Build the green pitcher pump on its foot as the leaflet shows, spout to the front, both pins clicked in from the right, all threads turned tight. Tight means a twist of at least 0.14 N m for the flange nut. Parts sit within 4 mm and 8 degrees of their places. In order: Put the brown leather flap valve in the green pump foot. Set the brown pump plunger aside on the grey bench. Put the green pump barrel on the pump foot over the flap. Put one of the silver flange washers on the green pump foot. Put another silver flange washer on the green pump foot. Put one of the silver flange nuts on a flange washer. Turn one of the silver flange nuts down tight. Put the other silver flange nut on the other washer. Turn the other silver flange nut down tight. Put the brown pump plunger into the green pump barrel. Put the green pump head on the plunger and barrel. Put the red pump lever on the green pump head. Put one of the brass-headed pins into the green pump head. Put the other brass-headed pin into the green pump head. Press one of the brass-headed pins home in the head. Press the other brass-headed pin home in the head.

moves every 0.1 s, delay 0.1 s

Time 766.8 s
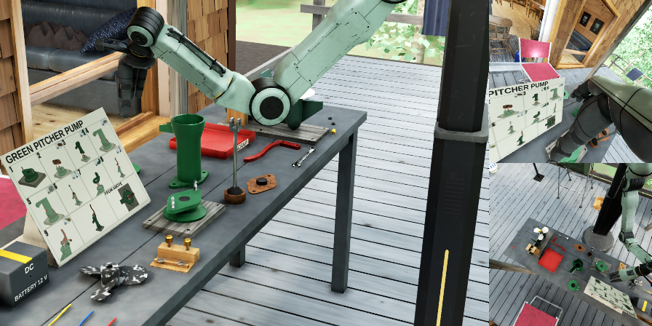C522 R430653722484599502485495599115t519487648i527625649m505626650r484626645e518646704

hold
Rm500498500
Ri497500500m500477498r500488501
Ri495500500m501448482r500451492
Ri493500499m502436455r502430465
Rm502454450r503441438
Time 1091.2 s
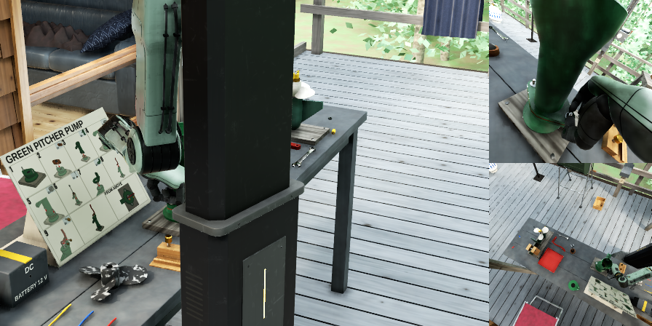C522 R457724725503597524599500487002t522540629i524571631m508553590r486548579e458649634

Rt500498500i500495500
Rt501502498i500497498
Rt501503498i501497497m500499498r500500498
R499501500t501505499i501496498m500499497
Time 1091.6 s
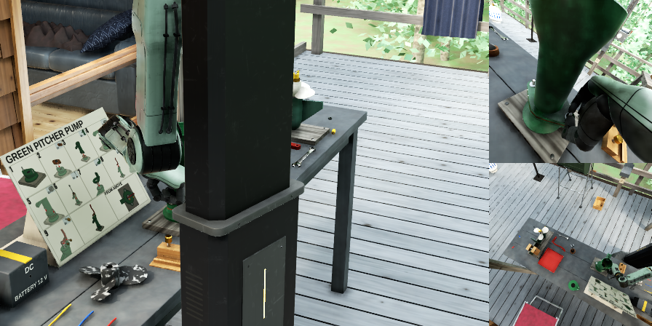C522 R458724725503597524599500487001t522540628i525567631m508553590r486548579e458649634

Rm500500497r500500497
Rt500505499i500495498m500500497
Rt501506498i501494497m500500497r500501498
Rt501506497r500501498
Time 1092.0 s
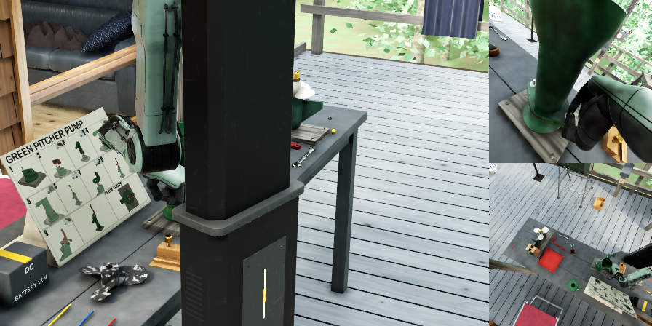C522 R457724725503597524599500487000t522541629i524568631m508552586r486548576e458649634

Rt501507497i501493496
Ri501492496m500500499r500500498
hold
R500502500500503500500t501509496i502491495m500500498
R499502500500507500500
R499503500499510500500
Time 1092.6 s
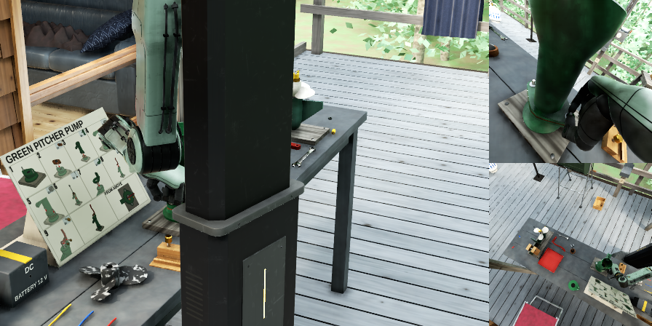C522 R457724725504597524599500486000t522541629i524568631m508552583r486549574e457649635

R499504500499511500500t502510495i502489494r500501499
R499504500500509500500
Rt503511495i502488494m500501499r500501498
R499504500499501500500
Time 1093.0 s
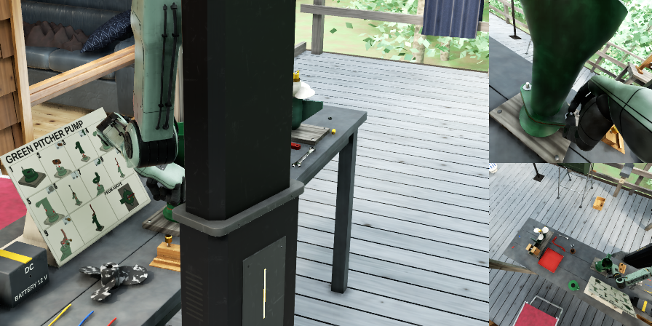C522 R457724725507597524596500471000t521541628i525568631m508552582r486550573e455648640

Rt503512494i502487493m500501498
hold
R500504501t502514494i500487493r500500499
Ri499486492m500500499
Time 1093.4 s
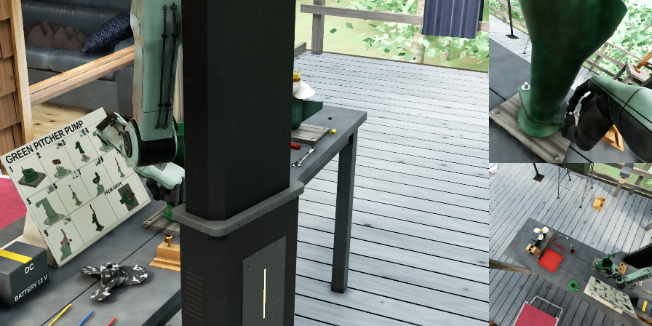C522 R457724724508597523595500470000t523542628i529567631m508553580r486550571e455648640

R500504501500502500500
R499504499500506500500t504515493i503484491m500500499r500500499
R499504499499508500500
R499504499499509500500t505516492i503483490m500500499
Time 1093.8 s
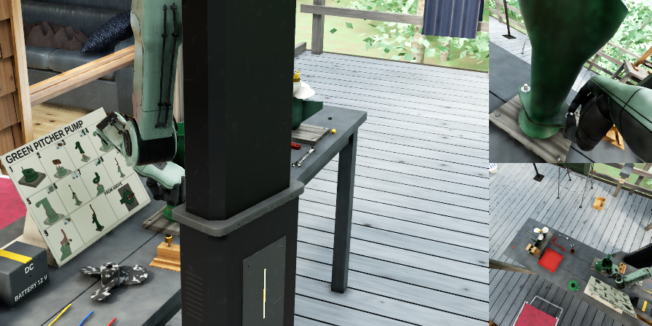C522 R457724725509597523594500466000t520542628i524568631m508554579r486550570e454648642

R499504499499507500500
Rt505517492i503482489m500500498r500501499
hold
R500504500500501501500t505518491i502481488r500501499
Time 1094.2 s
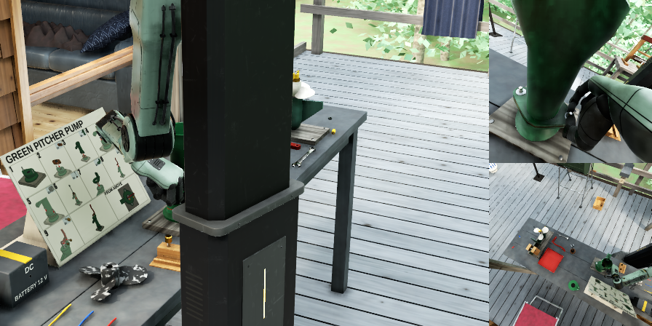C522 R457724725511597522591499458000t521542628i527568632m508554578r486551570e453647645

hold
Rt507519490i504481487m500500499r500500499
hold
R499504499499503500500
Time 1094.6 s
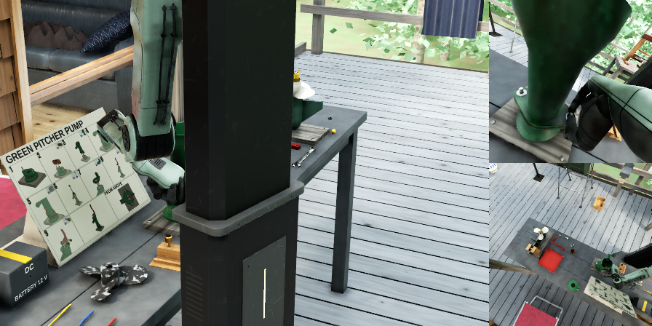C522 R457724725510597522591500458000t519542628i524568632m509554577r486552568e453647645

R499504499499507500500
R499504499500509500500
R499504499500510500500
R499504498499508500500
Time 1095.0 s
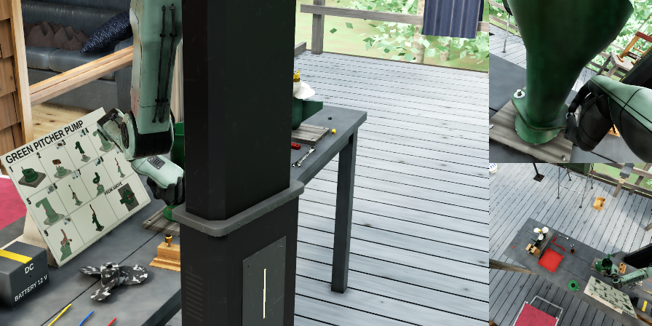C522 R457724725512597522587500451000t519542628i524568632m509553576r486551568e452646648

hold
R499504498
hold
hold
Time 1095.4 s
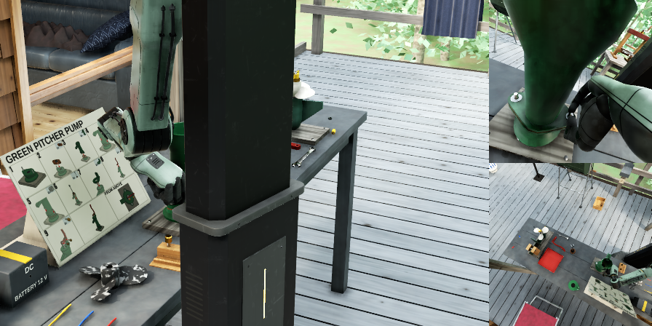C522 R457724725514597520584499446001t519541628i525568632m509553576r486551568e452645650

R499504498500505500500
R499504498500509500500
R498504498499510501500t509520490
R498504498499510501500
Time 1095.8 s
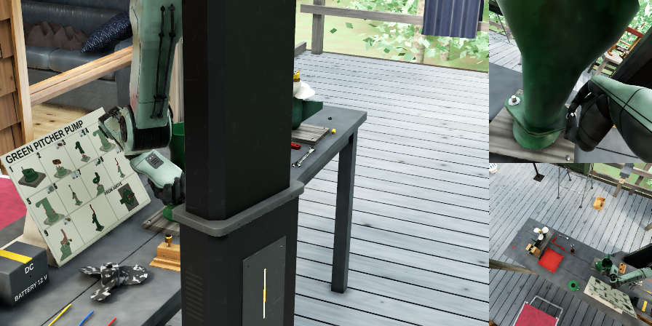C522 R458724725515597520580500440001t518541628i525568632m509553576r486551568e451644652

hold
hold
hold
R498504498499505500500
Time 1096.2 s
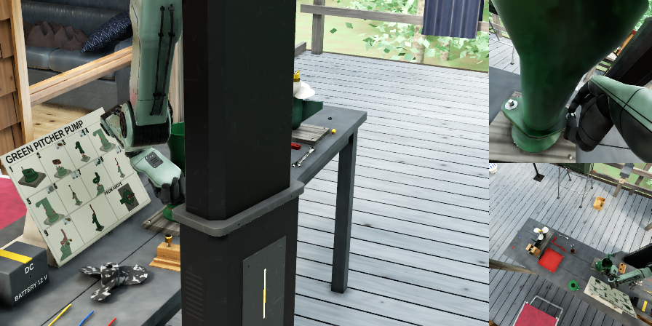C522 R458724725516597518576500435001t518541628i525568632m509553576r486551568e451643655

R498504498499509500500
R498504498500510500500
R498504498500510500500
hold
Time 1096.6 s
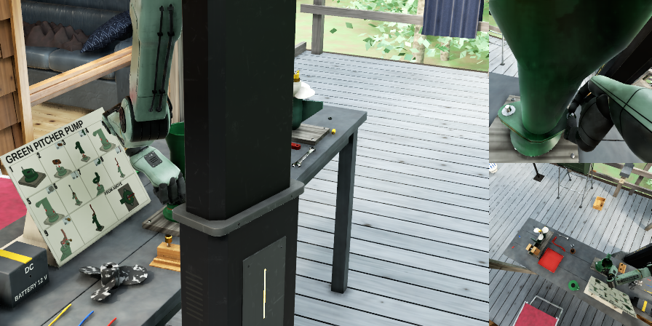C522 R458724725518597517568500427001t518541628i525568632m509553576r486551568e450641659

hold
Rt510521489
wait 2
R499500500500500500500
hold
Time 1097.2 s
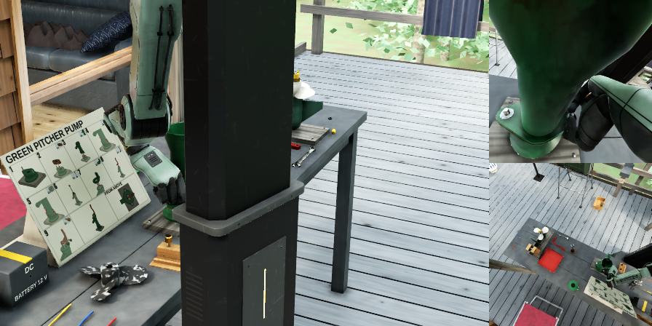C522 R458724725519597516566500425001t520541629i525568632m509553576r486551568e450641660

hold
hold
R500500500500500500500
hold
hold
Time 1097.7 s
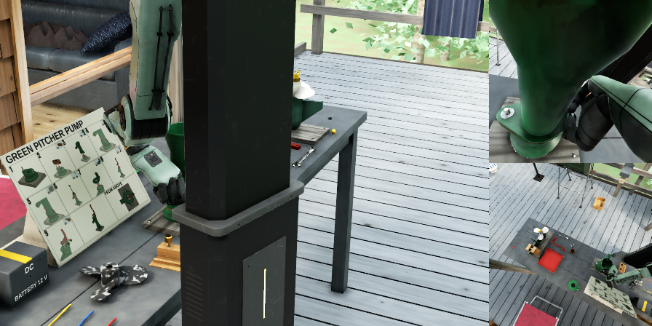C522 R458724725518597516567500426001t520541629i524568632m509553576r486551568e450641660

hold
Rt507515493i503486491
Rt502505498i501496498
Rt499500500i499500500
Rt499499500i498501500
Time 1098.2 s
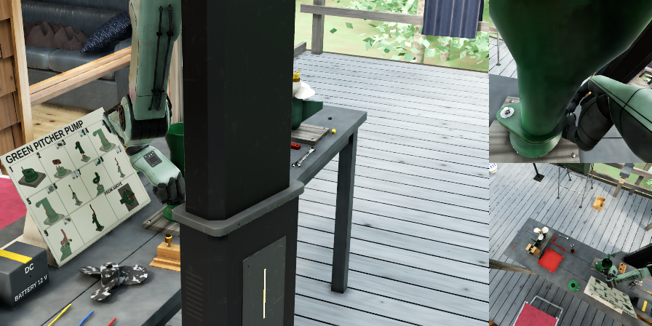C522 R457724725519597516567500426001t522541629i526568632m509553576r486551568e450641660

Rt499498500i499502500
Rt500498500
Rt500496500i499504500
Rt501493500i499508499m500499505r500498504
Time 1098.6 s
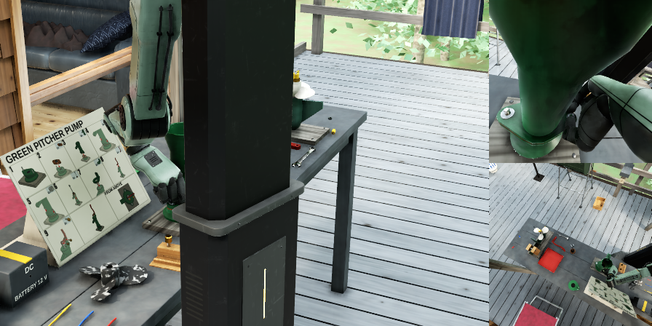C522 R458724725519597516567500425003t520539629i524570632m509553576r486551568e450641660

Rt501495500m500500507r500497507
Rt502499500m500500507r500497508
Ri500501500m499500507r500499507
Rm499499506
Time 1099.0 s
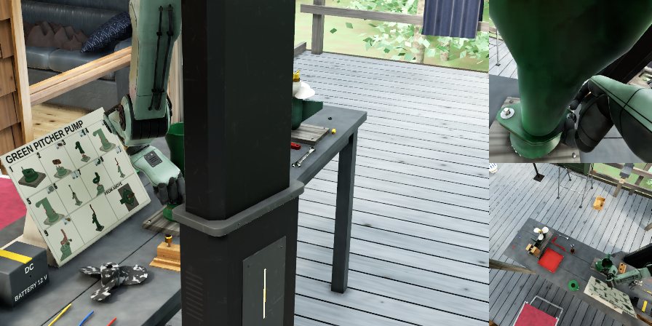C522 R458724725519597516566500425012t522534629i523578631m508553583r486548576e450641660

Rt500501500m500500505r500500503
hold
Rm500500501r500500501
hold
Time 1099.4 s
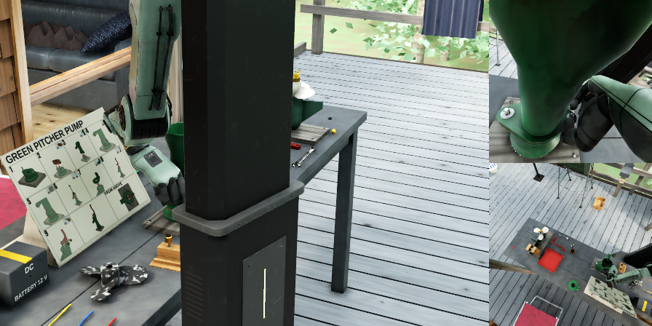C522 R458724725519597516566500425010t522536629i523578631m508553589r486548580e450641660

hold
R499500500500501500500
R499500500500502501500
hold
hold
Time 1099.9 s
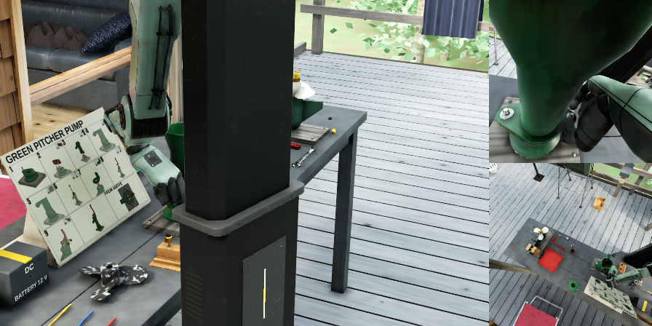C522 R457724725518597516565500424010t522536629i523578631m508552589r486548580e450641660

hold
hold
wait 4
R495494498500499500500t500499500i500501499
R489491495500498501500
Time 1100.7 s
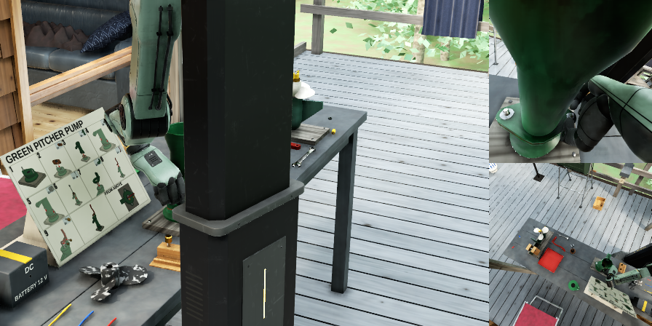C522 R457724725518597516565500424010t522536629i523578631m508552589r486548580e450641660

R487500487500493504500
R488510478501488506500
R489511471501486507500
R490507468501485508500
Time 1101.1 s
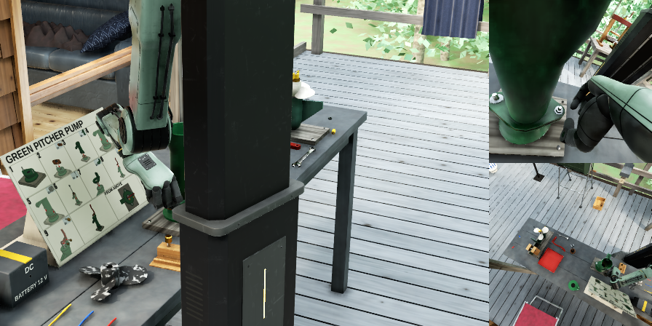C522 R451725717507598518576506436011t522535629i523578630m508552589r486548580e453646646

R491503467501485508500
R492500467500485507500
R493497470500486506500
R494493475500487506500
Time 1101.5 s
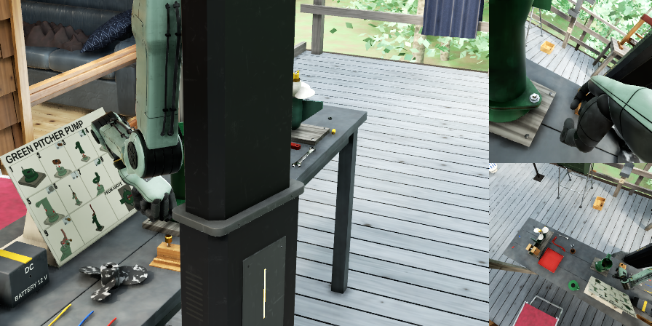C522 R447725704494598519587515453011t522535629i523578630m508552589r486548580e458650630

R494488483500490505500
R495485490500493504500
R497491496499496502500
hold
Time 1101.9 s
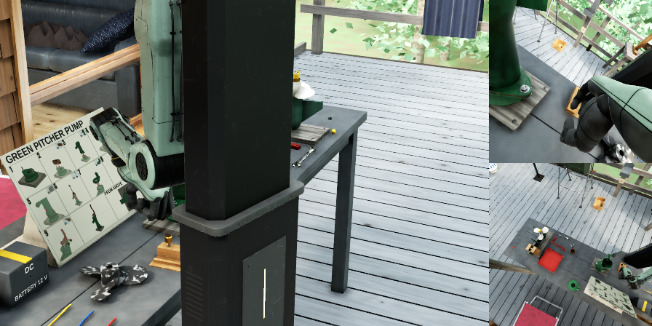C522 R444720697485597518591521465011t522535629i523578630m508552589r486548580e464651619

hold
R500500500500500500500
B499500500
B491500500
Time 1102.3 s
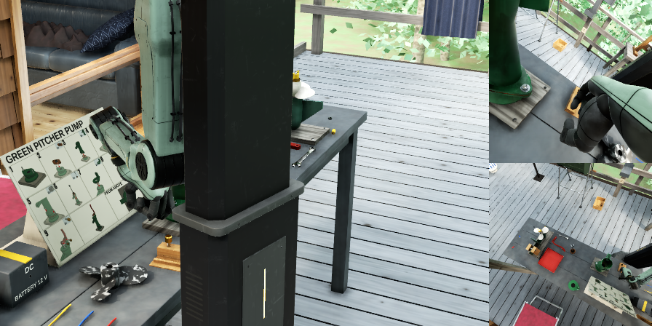C522 R444720697484597517592521466011t522535629i523578630m508552589r486548580e464651618

B479500500
B470500500
B470500500
B479500500
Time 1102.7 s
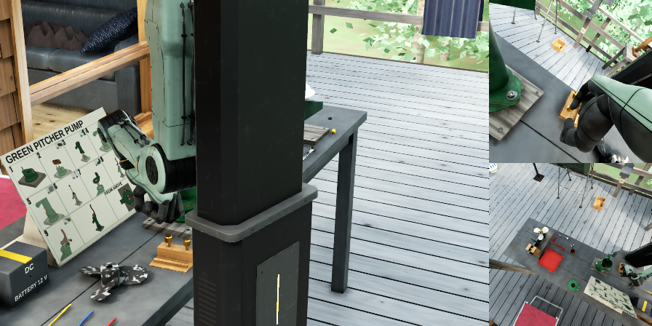C522 R451720691485597517592520466011t522535629i523578630m508552589r486548580e470651613

B492500499
B500500496
B501500491
B500500484
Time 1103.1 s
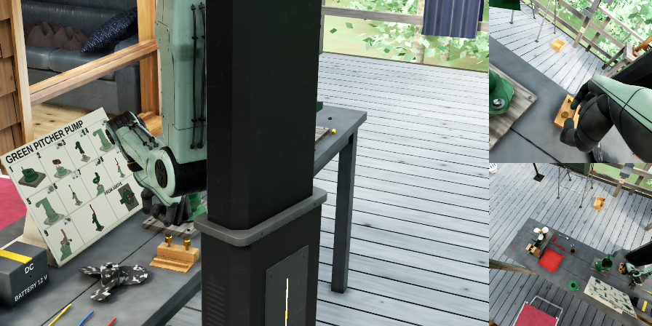C522 R455720689485597517591521465011t522535629i523578630m508552589r486548580e475651610

B500500479
B500500474
B500500469
B500500463
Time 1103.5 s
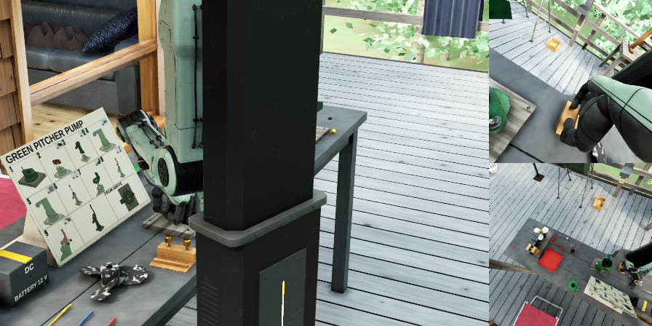C522 R462719690486597519589521459011t522535629i523578630m508552589r486548580e475651611

B500500459
R501499500 B500500455
R502499499 B500500451
B500500447
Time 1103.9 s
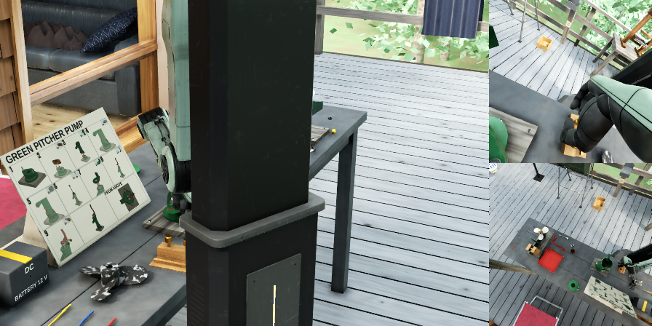C522 R474720694488597520582521447011t522535629i523578630m508552589r486548580e477651613

B500500443
B500500441
B500500438
B500500436
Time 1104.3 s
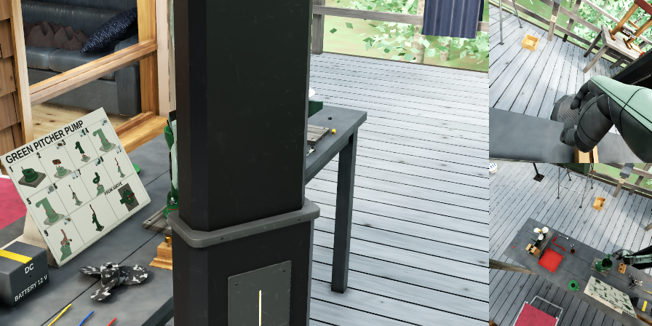C522 R492720695492597522572521433011t522535629i523578630m508552589r486548580e480651615

B500500434
R501500500 B500500433
B500500433
B500500432
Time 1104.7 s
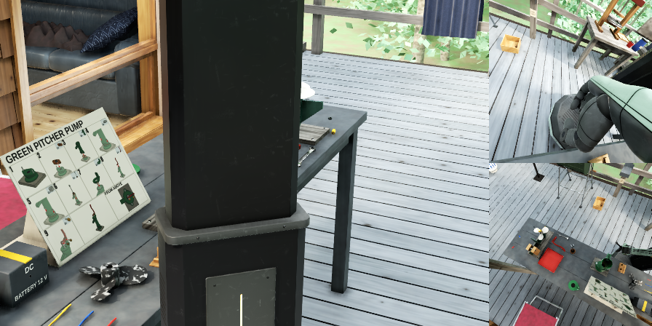C522 R512720692497597523556521420011t522535629i523578630m508552589r486548580e484651616

B500500432
B500500432
B500500433
B500500435
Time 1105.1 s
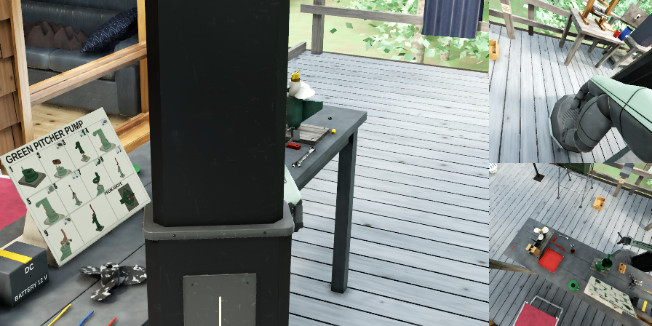C522 R532720686502597523538521410011t522535629i523578630m508552589r486548580e488651617

B500500437
B500500439
B500500442
B500500445
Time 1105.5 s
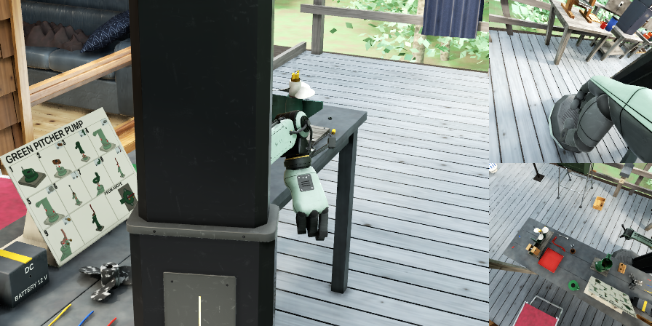C522 R549720676506597522520521404011t522535629i523578630m508552589r486548580e492651617

B500500448
R499500500 B500500452
B500500457
B500500461
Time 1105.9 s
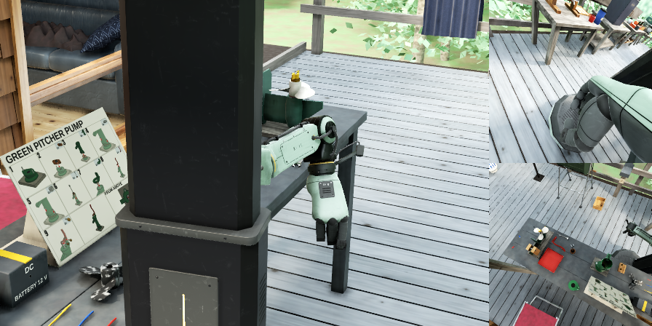C522 R560720666510597521505521402011t522535629i523578630m508552589r486548580e496651616

B500500466
B500500471
B500500476
B500500481
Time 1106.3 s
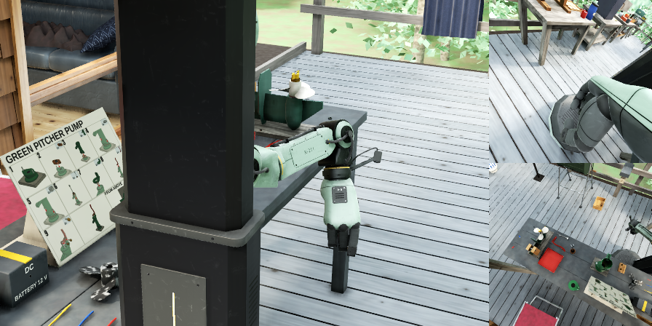C522 R567720658512597520495521402011t522535629i523578630m508552589r486548580e498651616

B500500487
R499500501 B500500492
hold
B503500500
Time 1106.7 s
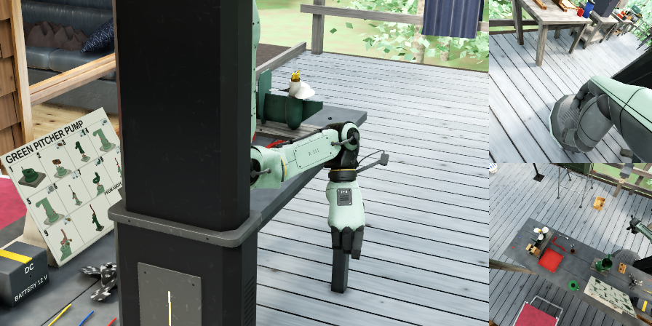C522 R569720656512597520491521403011t522535629i523578630m508552589r486548580e498651615

B506500501
R501500501 B510500501
B514500500
B518500500
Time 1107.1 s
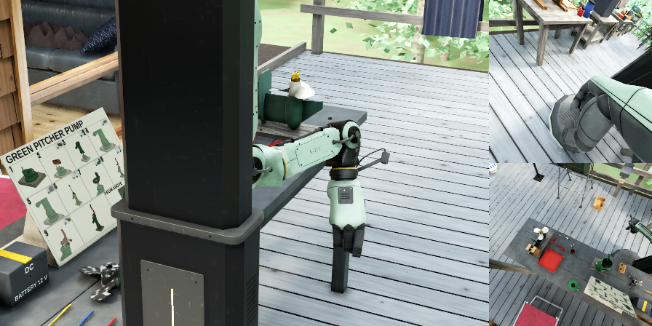C522 R570719659512597520491521403011t522535629i523578630m508552589r486548580e500651618

B521500500
B525500500
B528500500
B532500499
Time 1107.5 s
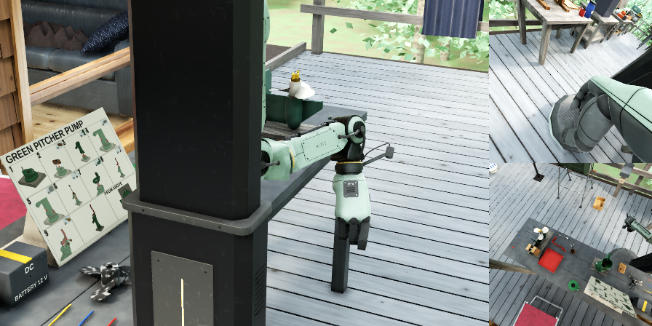C522 R574719668512597520491521403011t522535629i523578630m508552589r486548580e503651626

B535500499
B538500500
B541500500
B544500499
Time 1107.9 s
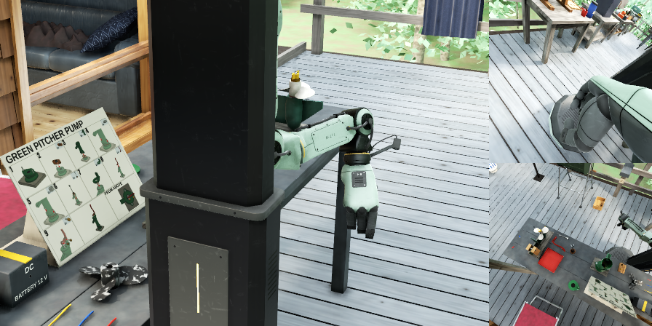C522 R581720683512597520491521403011t522535629i523578630m508552589r486548580e510651640

B547500499
B550500500
B553500500
B554500499
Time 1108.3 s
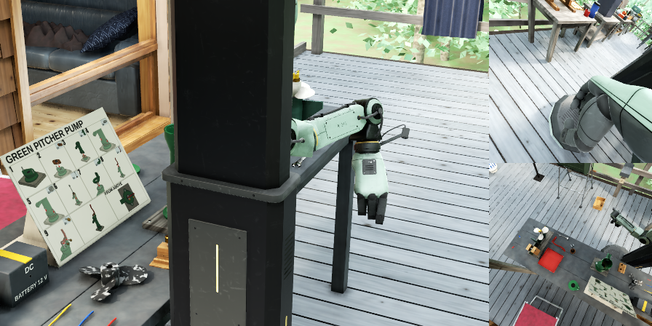C522 R591720705512597520491521403011t522535629i523578630m508552589r486548580e521651665

B556500499
B559500499
B560500499
B562500499
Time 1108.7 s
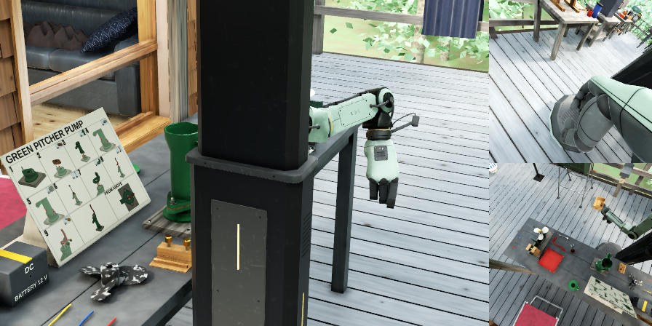C522 R601719725513597520491521403011t522535629i523578630m508552589r486548580e529651682

B563500499
B564500500
B565500500
B566500499
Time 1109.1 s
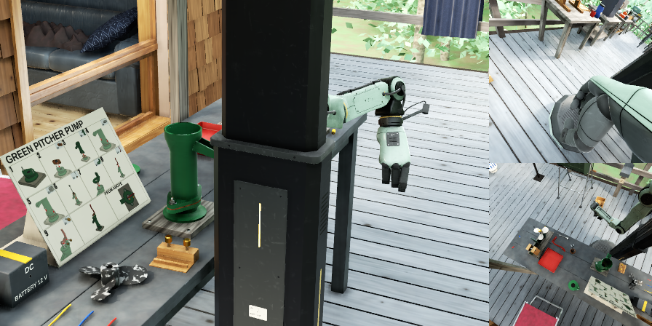C522 R613720751513597519491521403011t522535629i523578630m508552589r486548580e541651708

B566500499
B566500499
B566500499
B565500499
